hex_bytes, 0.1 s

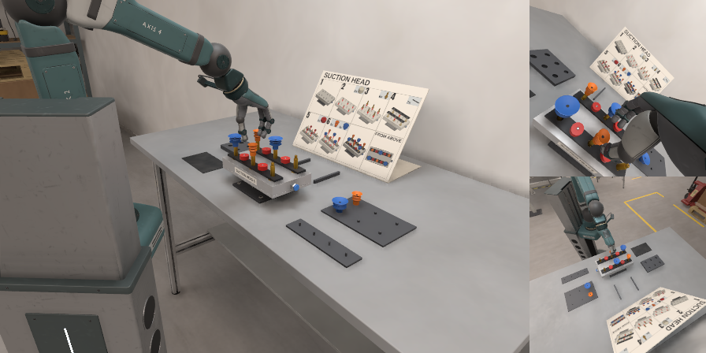R -32 335 972, 0 100 0, 80 0 59, 39, tips 15 20 124, 24 74 125, 6 74 125. Base. Camera 511, 0 43 90, 100 1 0

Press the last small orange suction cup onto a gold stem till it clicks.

73D89F7F37FE80286D984800800800800800800800800800800800800
